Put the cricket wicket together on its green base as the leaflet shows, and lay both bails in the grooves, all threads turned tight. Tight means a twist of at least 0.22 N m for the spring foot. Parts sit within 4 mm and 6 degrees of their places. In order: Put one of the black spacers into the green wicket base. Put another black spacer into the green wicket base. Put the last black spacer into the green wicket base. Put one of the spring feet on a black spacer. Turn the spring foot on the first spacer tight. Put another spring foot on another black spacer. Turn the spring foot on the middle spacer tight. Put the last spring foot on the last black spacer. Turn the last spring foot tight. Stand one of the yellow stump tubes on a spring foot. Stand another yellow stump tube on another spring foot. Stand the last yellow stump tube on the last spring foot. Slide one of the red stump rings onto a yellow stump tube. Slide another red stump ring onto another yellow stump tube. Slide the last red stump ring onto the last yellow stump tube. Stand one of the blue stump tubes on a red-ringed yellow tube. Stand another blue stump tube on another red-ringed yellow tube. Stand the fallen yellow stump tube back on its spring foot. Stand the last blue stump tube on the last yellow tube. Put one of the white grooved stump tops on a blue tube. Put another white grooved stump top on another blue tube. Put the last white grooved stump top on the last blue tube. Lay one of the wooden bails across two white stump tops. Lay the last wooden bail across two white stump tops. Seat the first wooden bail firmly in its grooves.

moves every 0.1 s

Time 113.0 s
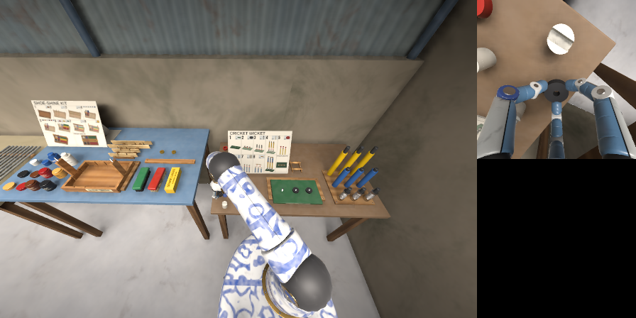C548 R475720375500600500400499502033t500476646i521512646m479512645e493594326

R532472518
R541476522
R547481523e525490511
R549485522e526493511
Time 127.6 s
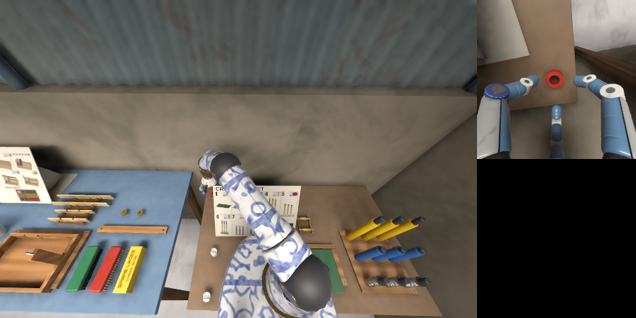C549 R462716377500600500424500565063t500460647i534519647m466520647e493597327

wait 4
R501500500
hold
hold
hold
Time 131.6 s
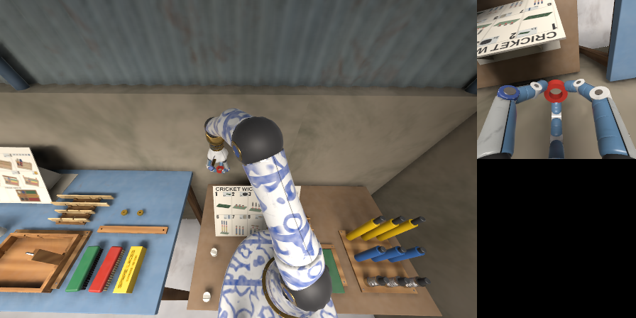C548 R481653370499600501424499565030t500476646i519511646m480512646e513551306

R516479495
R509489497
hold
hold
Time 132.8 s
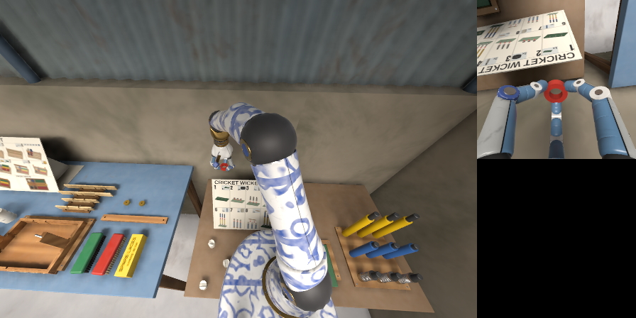C549 R485648369500600500424500565030t500476646i519511646m480512646e515548304

B469475519
B464471521
Ri475483484m528486484 B461468523
B459466524
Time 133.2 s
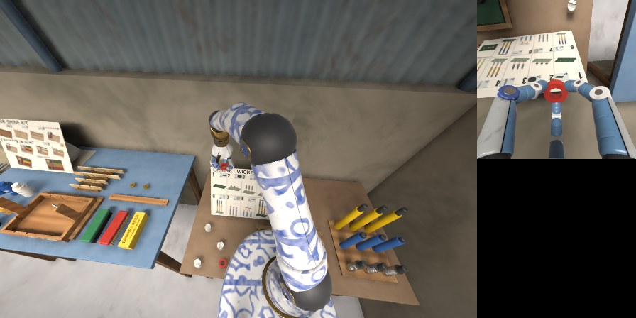C548 R485647369500600500424500565030t500476646i519511646m480512646e515548305

B456465525
B454463527
Ri473484483m526485484 B453461528
B453461528
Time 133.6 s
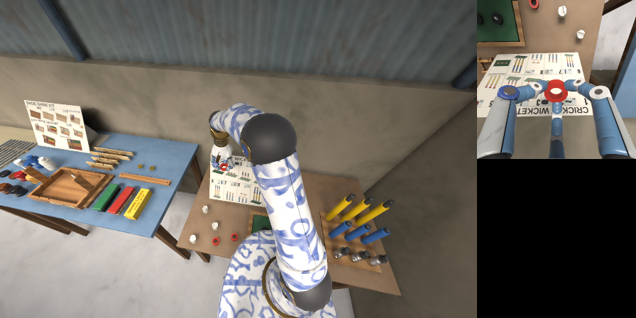C549 R485648369500600500424500565030t500476646i520510646m481512646e514548306

B453462527
B455463527
B455463527
B457465525
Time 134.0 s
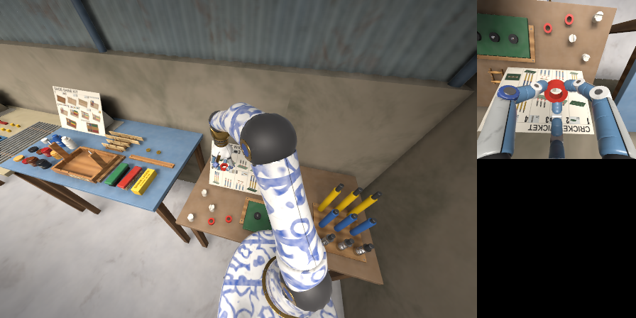C548 R485647369500600500424500565030t500476646i520511646m481512646e514548305

B459467523
B463470522
B467473520
B471476517
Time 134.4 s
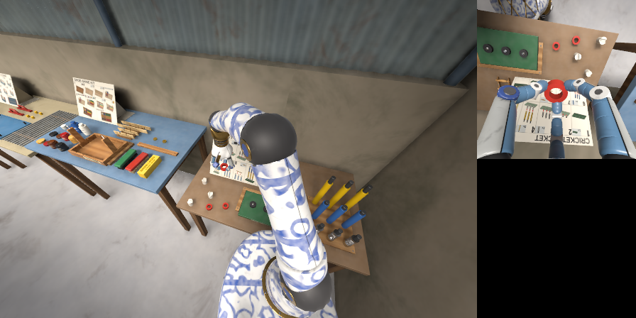C548 R485647369500600500424500565030t500476646i520511646m481512646e515548305

Ri473485483m525484484 B475480514
B480484511
B485488509
B490492506
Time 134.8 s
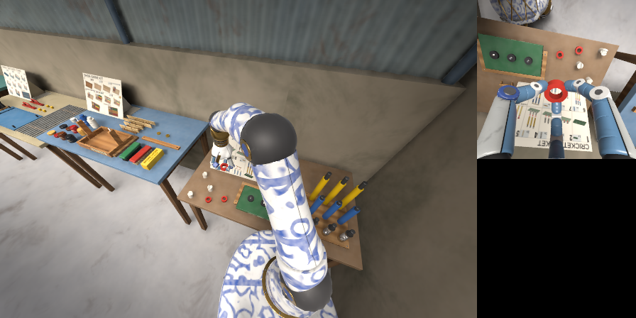C548 R485647369500600500424500565030t500476646i519511646m480512646e515548304

hold
hold
hold
hold
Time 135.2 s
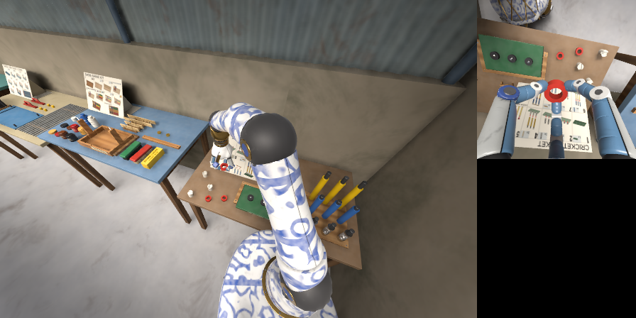C549 R485647369500600500424500565030t500476646i519511646m480512646e516548303

hold
hold
R506493501
R515487503
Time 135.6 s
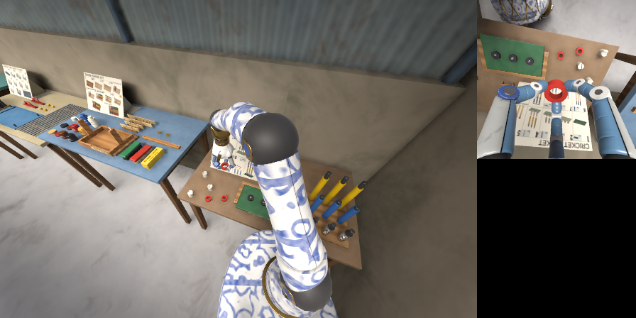C549 R487646369500600500424500565030t500476646i519511646m480512646e516547302

R528493506
R537504508
R544515510
R547521511
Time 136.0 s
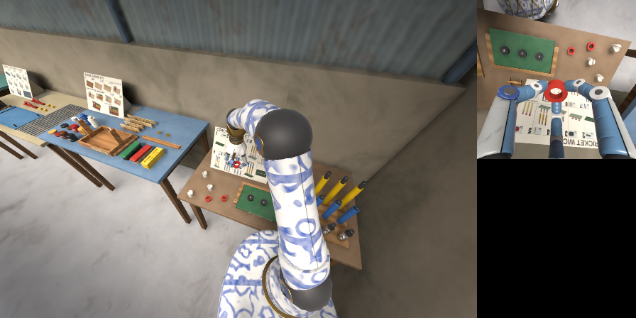C548 R503649373500600500424500565030t500476646i519511646m480512646e522546304

R549525511
R547527510
R546529509
R546529510
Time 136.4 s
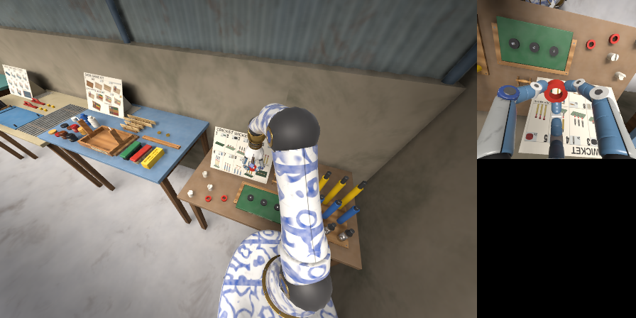C548 R523660377499600499424500565030t500476646i519511646m480512646e529549310

R545529510
R545530510
R545531510
R544532510
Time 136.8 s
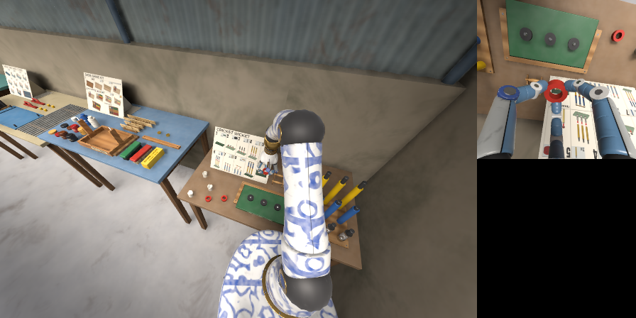C548 R542674382499600499424500565030t500476646i519511646m480512646e536556319

R544532509
R543532509
R543533510
R542533510
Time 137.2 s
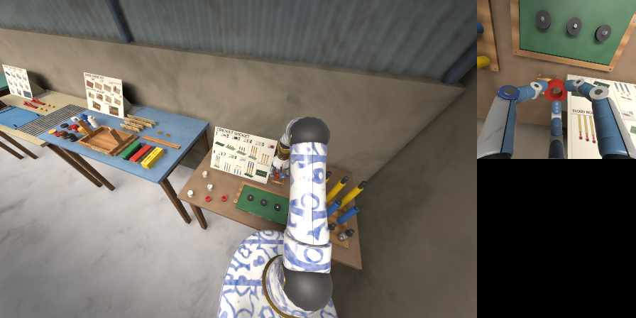C548 R560688386499600499424500565030t500476646i520511646m480511646e547566328

R543534509501500499500
R543534509e521531515
R541535509
R540536509
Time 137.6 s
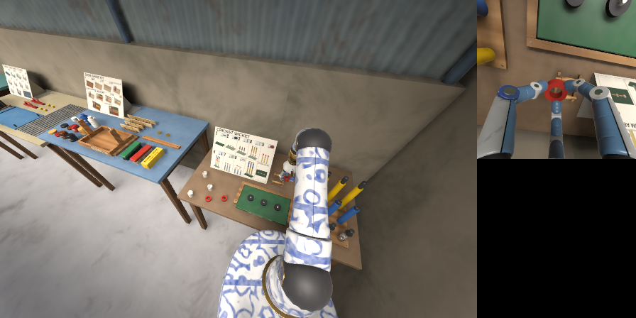C549 R578703389500600499424500565030t500476646i520511646m480511646e557580335

R538536509
R536535508
R527529506i473484483m526486485
R517522504
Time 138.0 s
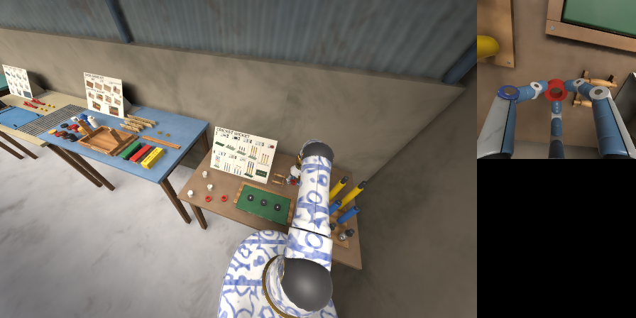C549 R591716392500600499424500565030t500476646i520511646m480512646e567596338

R508512502
hold
hold
hold
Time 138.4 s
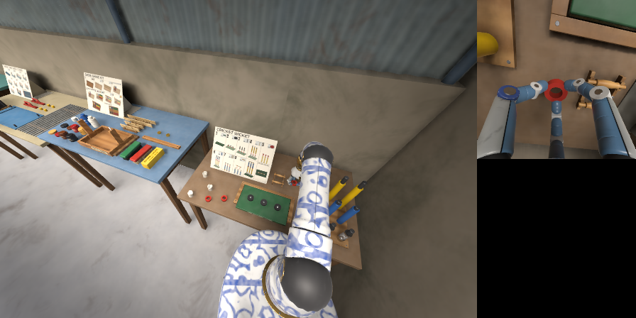C548 R592718392500600500424500565030t500476646i520511646m480512646e568600338

hold
hold
hold
R499500499
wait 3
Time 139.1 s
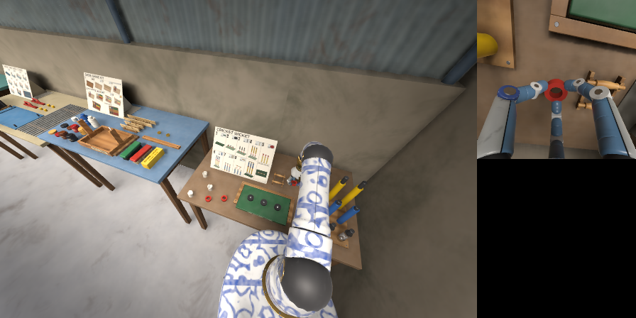C548 R592718392500600500424500565030t500476646i520511646m480512646e568599338

R501508501
R502515501
R502517501
R501513501i473486483m525486485
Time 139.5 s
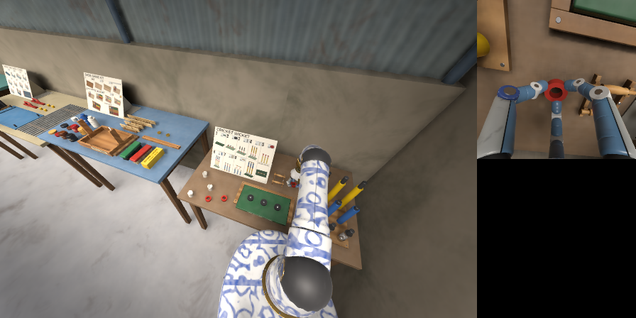C549 R593724393500600500424500565030t500476646i520511646m480512646e569604339

R500509500
R500507499
R500504500
hold
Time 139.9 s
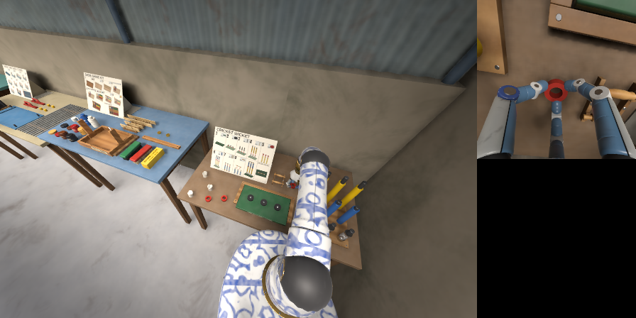C548 R593726393500600500424500565030t500476646i520511646m480512646e569607339

hold
R500499500t500516493i479488488m520489490
R500498500t500505498i492496497m507496497
R500498500t500499500i501500500m499500500
Rt500499500i501500500m499500500
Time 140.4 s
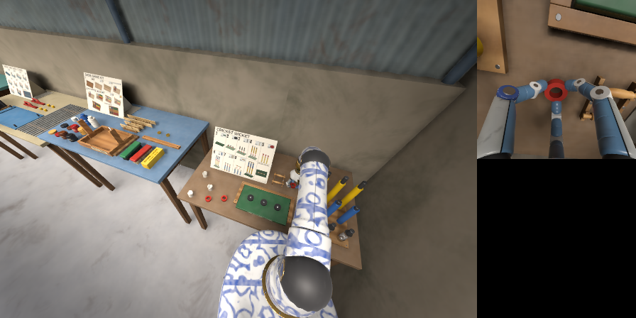C548 R593726393500600500424500565034t500474646i521512647m478512646e569606339

Rt500498500i501501500m499501500
Rt500498500i501501500m499501500
Rt500494500i506504500m495503500
Rt500489500i511507499m490506499
Ri510506500m490506500
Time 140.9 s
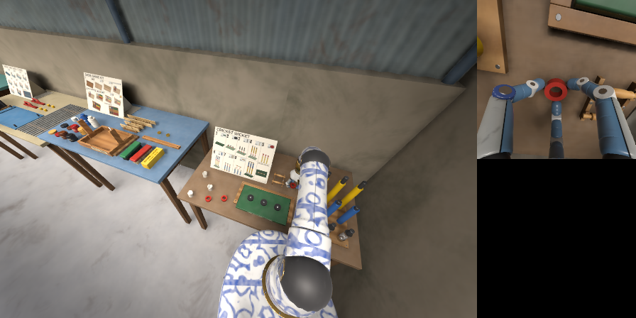C548 R593726393500600500424500565046t500468646i526515647m474515646e569606339

Rm493504500
R500499500
R500491500
R500482499
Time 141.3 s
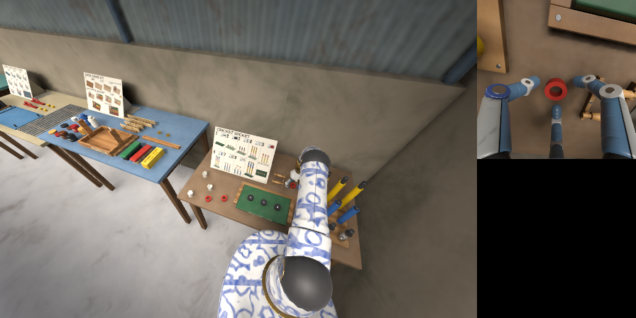C549 R593725393500600500424500565060t500462646i533519647m467519646e569605339

R494475495500498500500
R487472489500496500500
R479470481499494500500
R473469475499492500500
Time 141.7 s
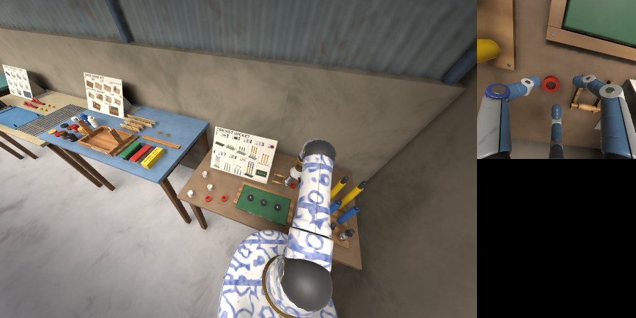C549 R588713388500600500421500561060t500462646i533519647m467519646e566591337

R469469470499491500500
R469470467499491501500
R471470466499490501500
R475470464499490500500
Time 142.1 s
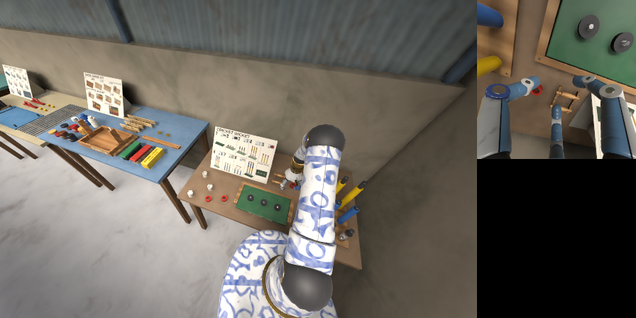C549 R575700375500600501413500550060t500462646i533519647m467519646e560571329

R480471461499490500500
R484470458499489501500
R493470456498489501500
R502472456498489500500
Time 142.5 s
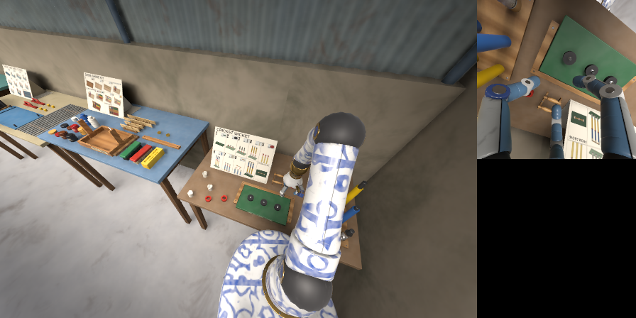C548 R569688358500600501407500536060t500462646i533519647m467519646e557555316

R513475457499489500500
R522478458499489500500
R531484461499490500500e513484470
R537489464499490500500e516490475
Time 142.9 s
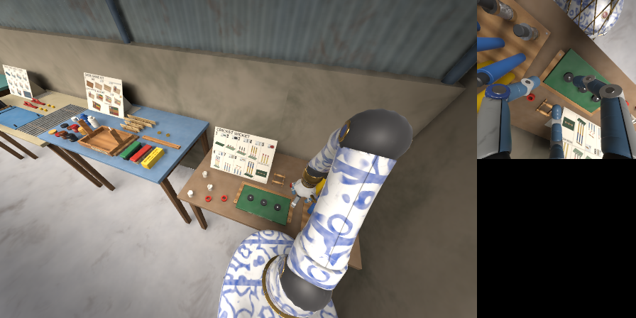C548 R577678341500600501402500521060t500462646i533519647m467519646e561545302

R540496467499490500500
R541504470499491500500
R536514476499492500500
R529523482499493500500
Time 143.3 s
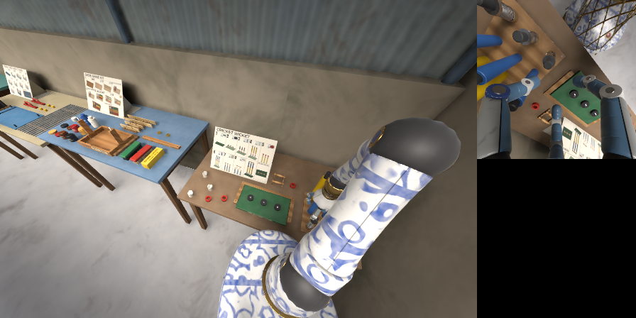C548 R594680328500600501400500507060t500462646i533519647m467519646e572545295

R519526489499495500500
R509523494500496499500
R503515498500498499500
hold
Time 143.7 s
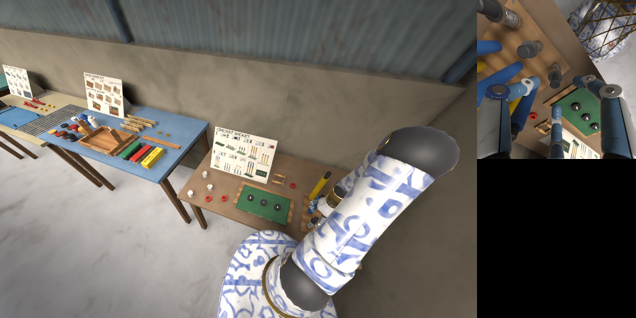C548 R599689325500600500400500501060t500462646i533519647m467519646e580552299

hold
hold
R500511502t500501501i498499500m501499501
R501522503t500504501i495497500m504498501
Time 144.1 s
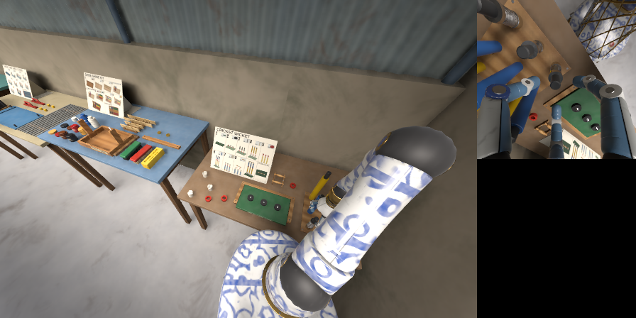C548 R599691325500600500400500502060t500462646i533519647m467519647e581553300

R501529503m504497500
R500528501t500505500i495497500m505497500
R500523500t500506500i495497500m505497500
R500516500t500506500i495497500m505497500
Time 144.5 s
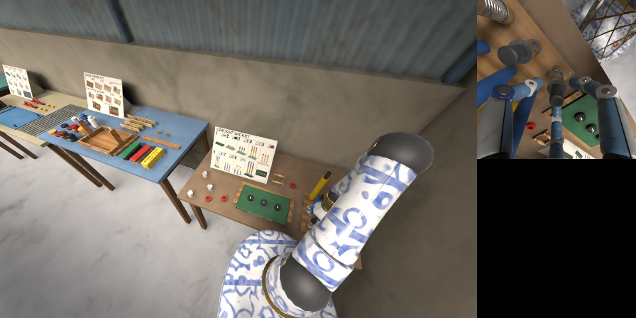C548 R599703326500600500400500502047t500468647i527515647m472516647e585561307

R500508500t500506500i495497500m505497500
Rt500506500i495497500m505497500
R500500500t500506500i495497500m505497500
Rt500506500i495497500m505497500
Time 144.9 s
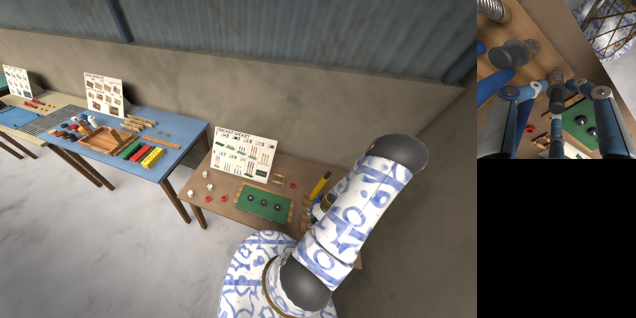C548 R599705326500600500400500502034t500476647i521512647m478513647e586563308

Rt500506500i499499500m505497500
Rt500502499i498499499m502499499
Rt500510496i487493494m512493494
Rt500516492i479488489m520489489
R500499500t500517492i478487488m521488489
R500490500m520489489
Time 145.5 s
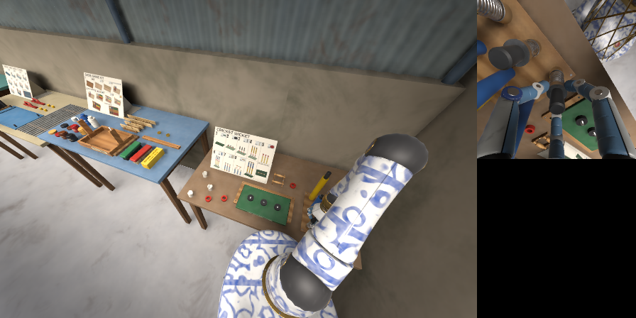C548 R599705326500600500400500502028t500479647i519512647m481511647e586563308

R498480500
R491475501500499500500
R482475502500497500500
R469479504500496500500t500518491i476486486m522487487
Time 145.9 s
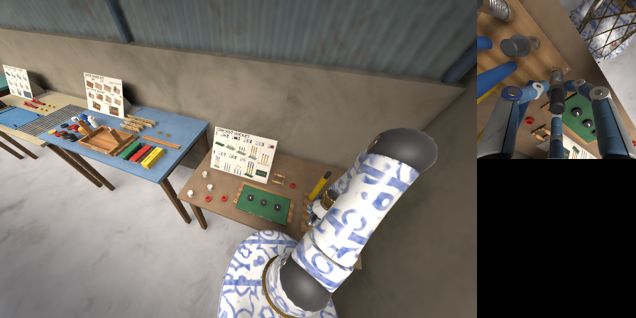C548 R595696326500600500400500500028t500479647i519511647m481511647e580556304

R457483505500495500500t500520490i474484484m525486485
R449486507500494500500t500522488i472483481m527485482
R448488509500493501500
R447490513499493501500
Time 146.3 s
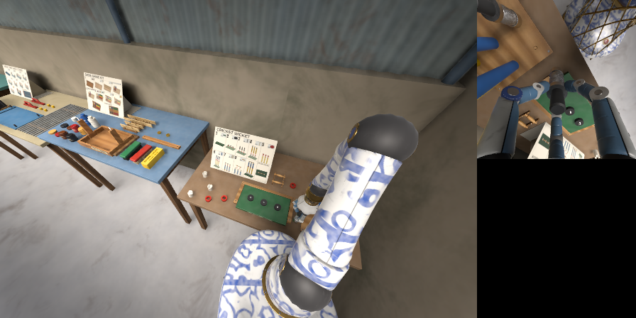C548 R576690329500600500400501491027t500479646i519512647m481511646e566549305

R448492516499493501500e462495508
R449493519500493501500
R450493522500493500500
R453494525500493500500
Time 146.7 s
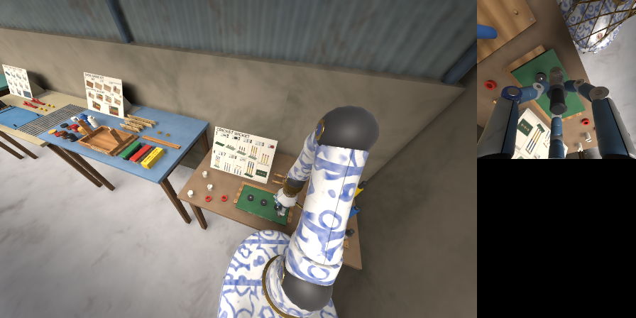C548 R554687337501600500402501481027t500479646i519512647m481511646e550547309

R453496529500492501500
R455497532500492501500
R458497534501493501500
R460498537501493501500
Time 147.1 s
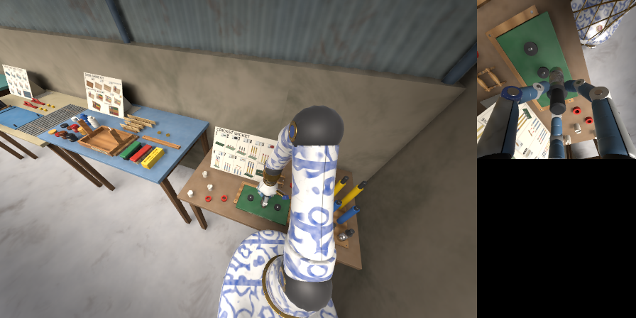C548 R535686350500600500405500470027t500479646i519512647m481511646e539550313

R462500539500493500500
R465502540500494500500
R469504538501495501500e483519517
R477507530501496501500
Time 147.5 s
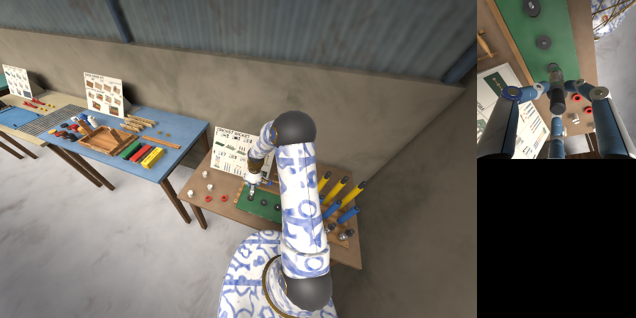C549 R520687366500600499408500462027t500479646i519512647m481511646e532558320

R485509520501497500500
R493506510501498500500
R498501503
hold
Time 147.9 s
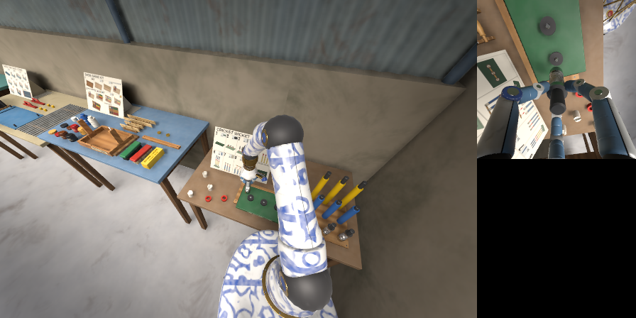C549 R516690372500600499409500459027t500479646i519512647m481511646e529562324

hold
R507502495t500521489i473482482m527486483
R513505491t500520490i474483483m526487484
R514509491499500501500
